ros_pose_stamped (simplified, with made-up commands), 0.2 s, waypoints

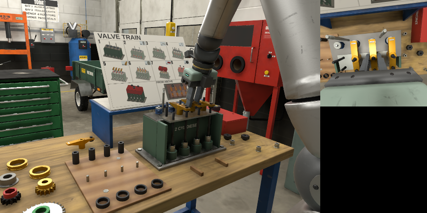R 539 -173 172, 26 -1 -96, -1 -100 1, 21. Base. Camera -55 367 366, 80 -54 -26, -55 -83 4
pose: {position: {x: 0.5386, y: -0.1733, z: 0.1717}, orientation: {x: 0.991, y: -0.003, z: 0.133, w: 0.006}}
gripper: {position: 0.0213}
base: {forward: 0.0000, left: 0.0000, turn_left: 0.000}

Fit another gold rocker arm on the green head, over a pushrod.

pose: {position: {x: 0.5388, y: -0.1731, z: 0.1655}, orientation: {x: 0.991, y: -0.003, z: 0.134, w: 0.006}}
gripper: {position: 0.0004}
base: {forward: 0.0000, left: -0.0001, turn_left: 0.000}
